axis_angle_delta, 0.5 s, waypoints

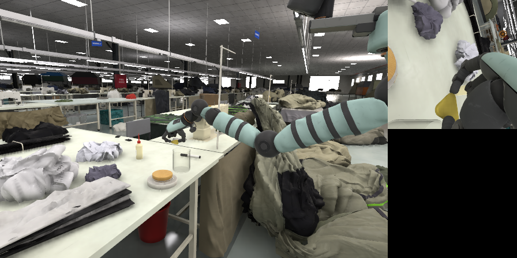R 773 -137 178, 24 -43 -87, 91 41 5, 20, tips 16 22 108, 23 69 109, 5 45 64, -12 42 57, -28 39 52. Base. Camera 209 731 453, 46 -87 -20, -88 -47 2

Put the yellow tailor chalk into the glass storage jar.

position: 1.2 -8.3 -2.9; rotation: -0.74 -0.45 -0.49 2.7; gripper: 0.4; thumb: 0.0 0.3 -0.1; index: 0.0 -0.3 -0.1; middle: 0.0 0.0 0.0; ring: 0.0 -0.1 0.1; little: 0.0 -0.1 0.1
base: 0.0 0.0 0.0
